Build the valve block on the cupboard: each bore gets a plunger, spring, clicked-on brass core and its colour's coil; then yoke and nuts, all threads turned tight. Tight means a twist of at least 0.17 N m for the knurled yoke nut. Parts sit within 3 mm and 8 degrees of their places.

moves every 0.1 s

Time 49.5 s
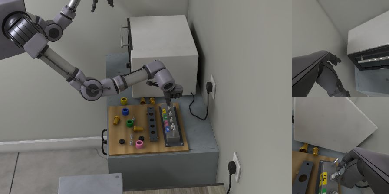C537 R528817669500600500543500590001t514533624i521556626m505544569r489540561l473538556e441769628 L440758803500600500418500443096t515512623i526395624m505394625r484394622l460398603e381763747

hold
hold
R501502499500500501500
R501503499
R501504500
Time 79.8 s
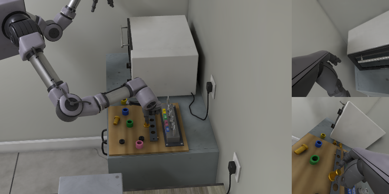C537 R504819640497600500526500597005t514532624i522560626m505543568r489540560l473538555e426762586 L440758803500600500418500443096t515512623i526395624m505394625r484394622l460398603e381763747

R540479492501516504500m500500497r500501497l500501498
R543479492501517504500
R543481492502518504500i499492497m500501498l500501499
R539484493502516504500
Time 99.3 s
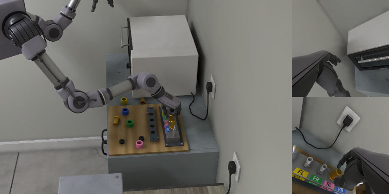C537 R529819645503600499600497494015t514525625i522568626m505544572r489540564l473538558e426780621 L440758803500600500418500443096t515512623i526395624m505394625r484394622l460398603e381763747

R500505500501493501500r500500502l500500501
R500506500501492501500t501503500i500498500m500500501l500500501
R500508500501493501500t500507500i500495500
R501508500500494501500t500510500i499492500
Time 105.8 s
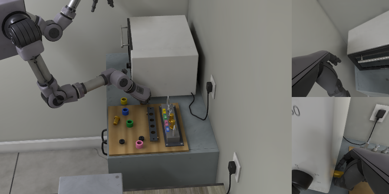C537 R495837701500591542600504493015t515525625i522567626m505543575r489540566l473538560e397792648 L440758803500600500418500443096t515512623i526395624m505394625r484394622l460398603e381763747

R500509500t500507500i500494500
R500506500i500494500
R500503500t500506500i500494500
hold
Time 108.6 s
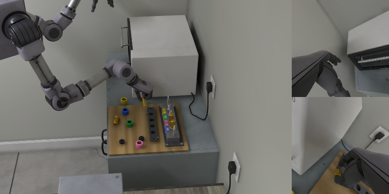C537 R497824684497600507598502518006t515530625i522561626m505543571r489540564l473538558e402791642 L440758803500600500418500443096t515512623i526395624m505394625r484394622l460398603e381763747

R511488494504499501500t501506499i500495499m500500499r500501498l500500499
R518485489508497503500m500500498l500501498
R521486487512495505500r500501498
R524487485515494506500m500500498r500500498l500501498
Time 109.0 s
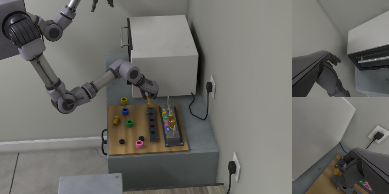C537 R504818680492598519597504524005t515532625i522561626m505543570r489541562l473538556e411789633 L440758803500600500418500443096t515512623i526395624m505394625r484394622l460398603e381763747

R527487485516493507500
R528487484517493508500i499494498
R529488483517493508500t501506498m500501499r500500499l500500499
R529489483517493508500t501508498i499492497m500501498r500501498
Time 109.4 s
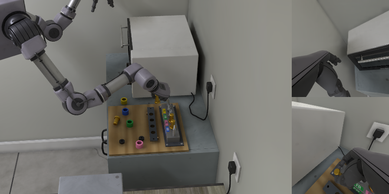C537 R515813675478589539593508535005t515531624i522561626m505544568r489541560l473539555e425780617 L440758803500600500418500443096t515512623i526395624m505394625r484394622l460398603e381763747

R529490484517493509500t501509498l500500498
R528492485515493509500t502509498i499492498m500500497r500501498l500501498
R527494486513494507500
R522499488509496505500
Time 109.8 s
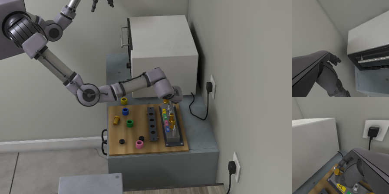C537 R524810670465578552589510544005t514532625i522561626m505544565r488542558l472540553e440768615 L440758803500600500418500443096t515512623i526395624m505394625r484394622l460398603e381763747

R516504491506498503500
R509505495
hold
Rt502507498r500500499
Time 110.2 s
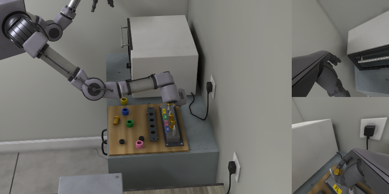C537 R528811667462574555588510547005t514532625i522561626m505544565r488542558l472540553e446763619 L440758803500600500418500443096t515512623i526395624m505394625r484394622l460398603e381763747

Rt502505499i499494498m500500501r500500501
Rm500500502l500499501
R500502500502500503500r500499502
R501503500503500505500m500500502l500499502
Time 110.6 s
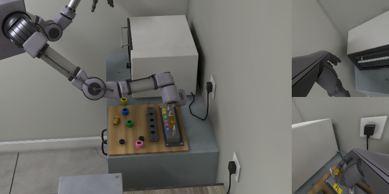C537 R528812667460572557588511547006t515531625i522560626m505544567r488541559l473539553e446762620 L440758803500600500418500443096t515512623i526395624m505394625r484394622l460398603e381763747

R501504500503500503500
R500505500
R499507499
R500506500
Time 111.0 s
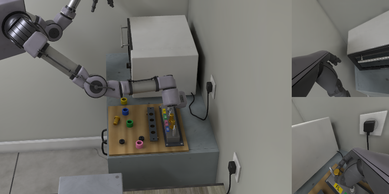C537 R528814667459571558587512547006t515531625i522560626m505544568r488541560l473539555e448761622 L440758803500600500418500443096t515512623i526395624m505394625r484394622l460398603e381763747

R501505500
R500505500
hold
hold
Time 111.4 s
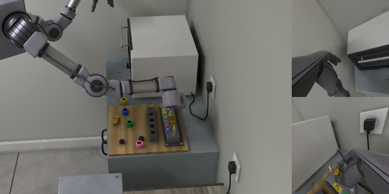C537 R528815667459571558587512547006t515531625i522560626m505544568r488541560l473539555e448761623 L440758803500600500418500443096t515512623i526395624m505394625r484394622l460398603e381763747

hold
R501505500
R501510500
R500511500
R500509500t501505499i500496499
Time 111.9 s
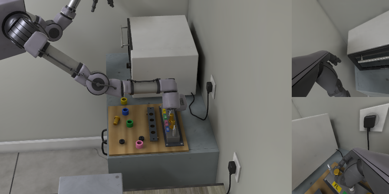C537 R529818667459571558588512547006t515531625i522560626m505544568r488541560l473539555e450759625 L440758803500600500418500443096t515512623i526395624m505394625r484394622l460398603e381763747

R500507500t500502500i500499500
R500504501t500499500i500501500
hold
Rt500499500i500501500
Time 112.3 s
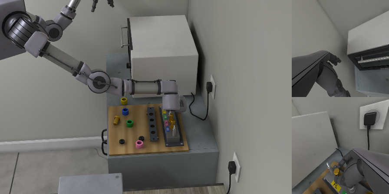C537 R528820667459571558587512547008t515530625i522562626m505544568r488541560l473539555e451758626 L440758803500600500418500443096t515512623i526395624m505394625r484394622l460398603e381763747

Rt500499500i500501500
Rt500497500i500503500
Rt500495500i500505500m500500502r500500502l500500501
Rt500497500m500500504r500499504l500499503
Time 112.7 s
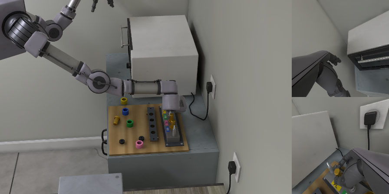C537 R528820667459571558587512547012t515527625i522564626m505544568r488541560l473539555e450758626 L440758803500600500418500443096t515512623i526395624m505394625r484394622l460398603e381763747

Rm500500505r500499505l500499504
Rt500502499i500499499m500500504
R500500500498500499500t500499499i500501499r500500502l500500502
R500499500495500497500m500500502r500500501
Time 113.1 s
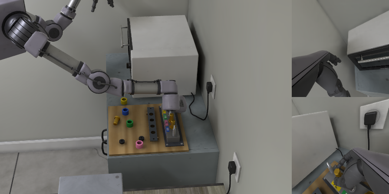C537 R528820667459571558587512547013t515527625i522566626m505544573r489540565l473538559e450759626 L440758803500600500418500443096t515512623i526395624m505394625r484394622l460398603e381763747

R499499501490500494500r500500501
R498499502487500492500
R497499503486501490500
R498499502486501490500
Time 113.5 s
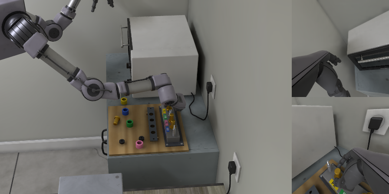C537 R528820667468583545589510545016t515525624i522568625m505544574r489540566l473538559e443767623 L440758803500600500418500443096t515512623i526395624m505394625r484394622l460398603e381763747

R498500502486500489500
R498501503486500490500
R498502503485500490500
R498502503485500490500
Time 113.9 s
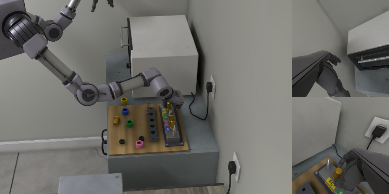C537 R528821668481595526590506543016t515525624i522568625m505544574r489540566l473538559e436773624 L440758803500600500418500443096t515512623i526395624m505394625r484394622l460398603e381763747

R498503503485500489500
R498504503486500490500t500501500
R498504503487500491500t501505500i500496500
R499503502488500492500t500508500i499493500
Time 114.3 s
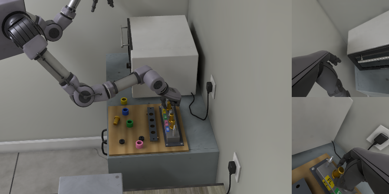C537 R528822668495600507591502542014t515526624i522567625m505544574r489540566l473538559e431778629 L440758803500600500418500443096t515512623i526395624m505394625r484394622l460398603e381763747

R499502501492500495500t500510500i499490500
Rt500502500i500498500
Rt501507498i499493497m500500498r500500498l500500499
Rt502513495i499488494m500500497r500500497l500500497
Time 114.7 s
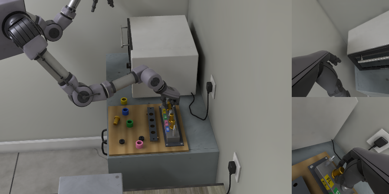C537 R528823668499600500591501542006t515531624i522562625m505544574r489540565l473538559e429779632 L440758803500600500418500443096t515512623i526395624m505394625r484394622l460398603e381763747

Rt502515495i499486494m500500497
Rt502515495i499486495m500500497r500500497
Rm500500497r500500497l500500498
R501502500m500500497l500500498
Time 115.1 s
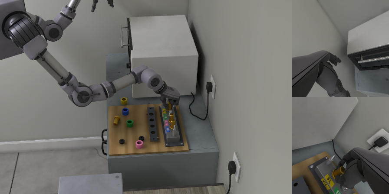C537 R528823668499600500591501542004t513533623i522561625m505544570r489540561l473538556e429779632 L440758803500600500418500443096t515512623i526395624m505394625r484394622l460398603e381763747

R500504500t504514496i499486495m500500497r500500497l500500498
R499506500m500500497l500501498
R498509499
R496511499m500500497r500501498l500501498
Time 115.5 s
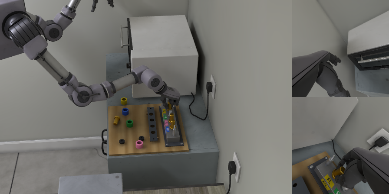C537 R528824668500600500591500542004t513532624i522560624m505544566r489540559l473538553e429779632 L440758803500600500418500443096t515512623i526395624m505394625r484394622l460398603e381763747

R495514498
R494516498
R493518498t503515495m500501498r500501499l500501499
R492518498
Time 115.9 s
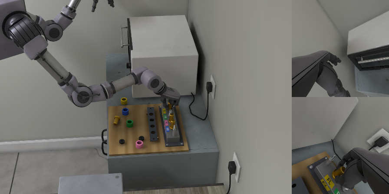C537 R528824668501600501591499542005t513532624i522559624m505544564r488541557l473539552e429780632 L441758803500600500418500443096t515512623i526395624m505394625r484394622l460398603e381763747

R492517498
R494513498r500501499l500501499
R496507498
R497502499
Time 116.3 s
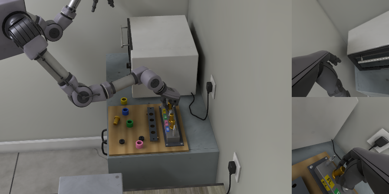C537 R528824668501600500591499542005t513532623i522559624m505545563r488543556l472540551e429780632 L441758803500600500418500443096t515512623i526395624m505394625r484394622l460398603e381764747

R499498499
R499498499
hold
hold
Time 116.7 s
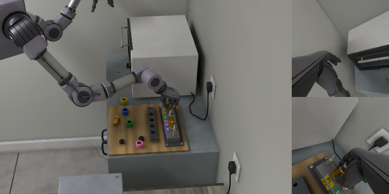C537 R528823668499600500591501542004t513533623i522560625m505545563r488543556l472541551e429779632 L440758803500600500418500443096t515512623i526395624m505394625r484394622l460398603e381763747

hold
R500502500
R500504500
R499506500
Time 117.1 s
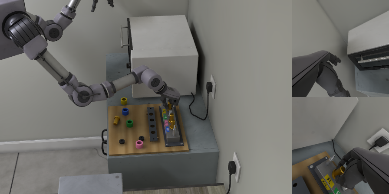C537 R528824668499600500591501542004t513533623i522560624m505545563r488543556l472541551e429779632 L440758803500600500418500443096t515512623i526395624m505394625r484394622l460398603e381763747

R497508499
R496511499
R495513498
R494516498
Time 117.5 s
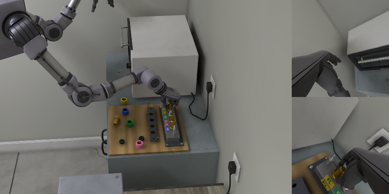C537 R528824668501600500591499542005t513532623i522559624m505545563r488543556l472541551e429780632 L441758803500600500418500443096t515512623i526395624m505394625r484394622l460398603e381763747

R493518497
hold
hold
R491521497
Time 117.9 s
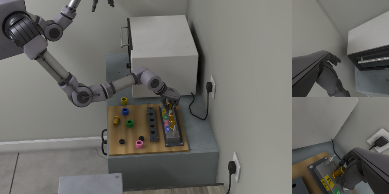C537 R528824668501600501591499542005t512532623i522559624m505545563r488543556l472541551e428780631 L441758803500600500418500443096t515512623i526395624m505394625r484394622l460398603e381763747

R490523497
hold
R490523496499500503500
hold
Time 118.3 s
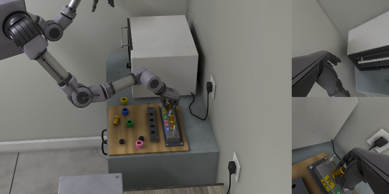C537 R528824668502600501591497542006t512531623i522558623m505545563r488543556l472541551e428780631 L441758803500600500418500443096t515512623i526395624m505394625r484394622l460398603e381763747

hold
R492516497
R495509498
R497503499
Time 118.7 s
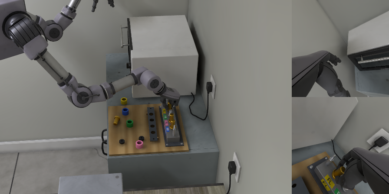C537 R528824668501600501591498542005t513532623i522559624m505545563r488543556l472541551e428780631 L441758803500600500418500443096t515512623i526395624m505394625r484394622l460398603e381764747

R499497499
R499497499
R500497500
hold
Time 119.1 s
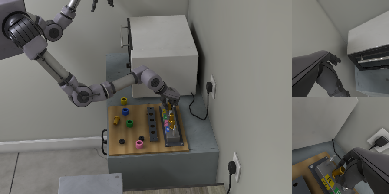C537 R528824668499600500591500542004t513533623i522561625m505545563r488543556l472541551e429780632 L440758803500600500418500443096t515512623i526395624m505394625r484394622l460398603e381763747

hold
R501500500t502510497i499489496
Rt501503499i500496499
R500500500t500499500i500501500
hold
Ri500501500
R500501500t500499500i500501500
R500499500i500501500
R500492500t500496500i500504500
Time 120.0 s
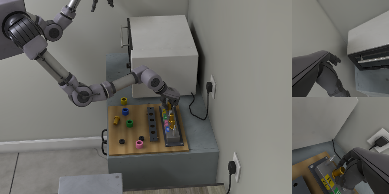C537 R528823668499600500591500542008t513530623i522563625m505545563r488543556l472541551e429779632 L440758803500600500418500443096t515512623i526395624m505394625r484394622l460398603e381763747

R500482499t500497500
R497471499500501500500t501496500m500499503r500499503l500499502
R491466498500503500500t502497500i500502500m500499506r500498506l501498505
R476473494500508500500t502498501r500498508l501497505
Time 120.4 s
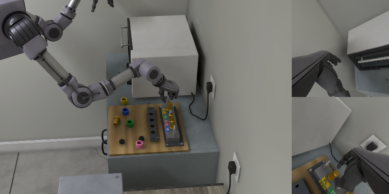C537 R525811667500600500592500539014t514526624i522567625m505544567r488541560l473539554e429779629 L440758803500600500418500443096t515512623i526395624m505394625r484394622l460398603e381763747

R463486490500513500500i500501501m500500506l500498506
R456499489500517501500t501499501i500501501m500500506r500499504
R456507490500518501500l500500503
R458511491500518500500r500500502
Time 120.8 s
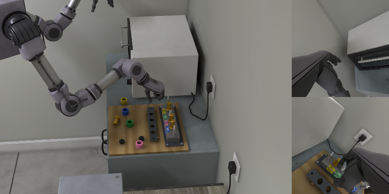C537 R508811663500600500599500517016t515525625i522568626m505544573r489540565l473537559e417785623 L440758803500600500418500443096t515512623i526395624m505394625r484394622l460398603e381763747

R457514490500519500500
R457514490500519501500
R458514490499518501500
R459514490499518501500
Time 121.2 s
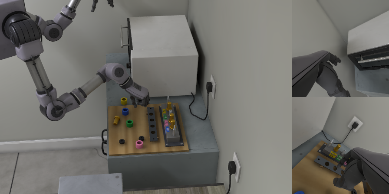C537 R491816659500600500600500491016t515525625i522568626m505544574r489540566l473537559e400791623 L440758803500600500418500443096t515512623i526395624m505394625r484394622l460398603e381763747

R458514491500518500500
R458514491500518500500
R458515491500518500500
R461515491499516501500
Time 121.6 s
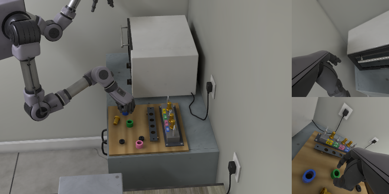C537 R476821656501600500595500469016t515525625i522568626m505544574r489540566l473537559e382794627 L440758803500600500418500443096t515512623i526395624m505394625r484394622l460398603e381763747

R464514491499513501500
R470514493500508501500
R479512495
R489507497500501500500
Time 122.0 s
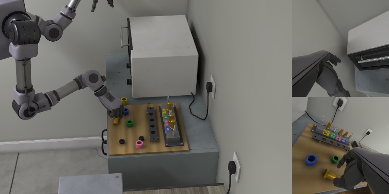C537 R463827653500600500590500457016t515525625i522568626m505544574r489540566l473537559e369793629 L440758803500600500418500443096t515512623i526395624m505394625r484394622l460398603e381763747

R497503499
hold
hold
R500504500
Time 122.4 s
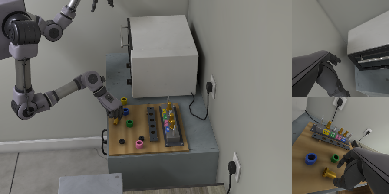C537 R463827653500600500590500456016t515525625i522568626m505544574r489540566l473537559e367793629 L440758803500600500418500443096t515512623i526395624m505394625r484394622l460398603e381763747

R500508500
R500512500
R500514500
R500514500
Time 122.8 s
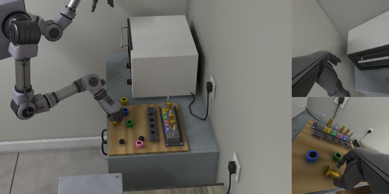C537 R463832653500600500590500457016t515525625i522568626m505544574r489540566l473537559e367793628 L440758803500600500418500443096t515512623i526395624m505394625r484394622l460398603e381763747

R500512500t500503500i500497500
R501508500t500507500i499494500
R500506500t500510500i499494500
Rt500506500i499493500
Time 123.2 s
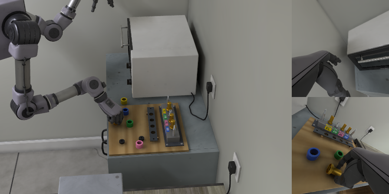C537 R463836653500600500590500456007t515531625i522563626m505544574r489540566l473538559e367793628 L440758803500600500418500443096t515512623i526395624m505394625r484394622l460398603e381763747

Ri499493500
Rt500502499i499495498r500500499
Ri500497498m500500498r500500498l500500499
Rl500500498
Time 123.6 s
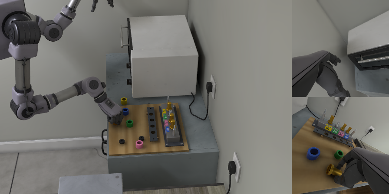C537 R463836653500600500590500457007t514531625i522561626m505544573r489540565l473538559e367793628 L440758803500600500418500443096t515512623i526395624m505394625r484394622l460398603e381763747

Rt501503499m500500498r500500498
hold
R500495500
R500490500
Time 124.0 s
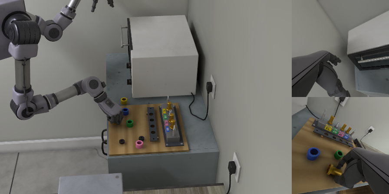C537 R463835653500600500590500457007t515531625i522561626m505544572r489540563l473537557e367793628 L440758803500600500418500443096t515512623i526395624m505394625r484394622l460398603e381763747

R501487500i500498500
R500486500
R500486500
R500488500
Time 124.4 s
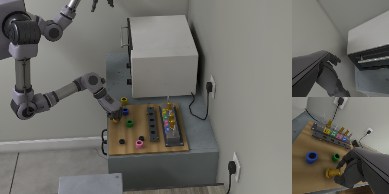C537 R463829653500600500590500457007t515531624i522562626m505544572r489540563l473537557e367793628 L440758803500600500418500443096t515512623i526395624m505394625r484394622l460398603e381763747

R501491500t501502500
R500494500
R500497500
Rt500502499i500498499r500500501
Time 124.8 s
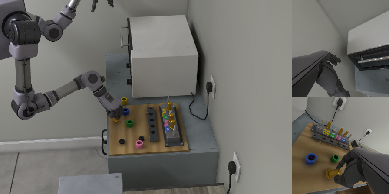C537 R463827653500600500590500457007t515531625i522562626m505544572r489540563l473537557e368793629 L440758803500600500418500443096t515512623i526395624m505394625r484394622l460398603e381763747

hold
hold
R507494500499499500500t501504499i500497499
R516488501498498500500t501505499i500495499m500500499r500500498l500501499
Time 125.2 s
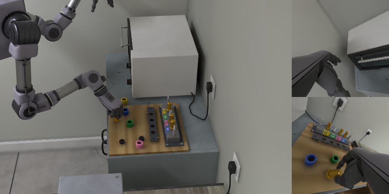C537 R465826653500600499590500457006t515531624i522562626m505544571r489540564l473538557e369793629 L440758803500600500418500443096t515512623i526395624m505394625r484394622l460398603e381763747

R529484503496495500500m500500498
R537484504493492501500r500500497l500501498
R544484505489490501500m500500498r500501498
R548484505487488501500
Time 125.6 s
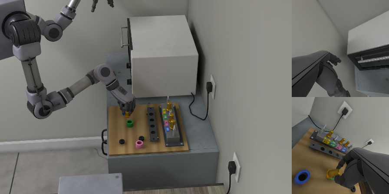C537 R480819654499599488595497468006t515531624i522561626m505544569r489541561l473539555e384794631 L440758803500600500418500443096t515512623i526395624m505394625r484394622l460398603e381763747

R549485506487487500500
R549485505487486499500
R548486505487486499500t501505499m500500499
R548486505487487498500t501506499i500494498r500500499l500500499
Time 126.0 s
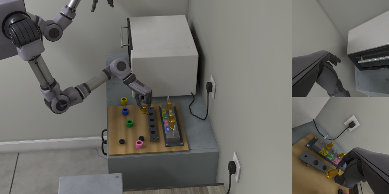C537 R500813655504595470599492488006t515532624i522561626m505544568r488541561l473539555e402792636 L440758803500600500418500443096t515512623i526395624m505394625r484394622l460398603e381763747

R548487506487487497500t501507499i500493498m500500498
R547488506488487496500t501508498i500492497m500500498r500501498l500501498
R546490505489488496500m500500498r500501498
R541493504491491497500m500500498
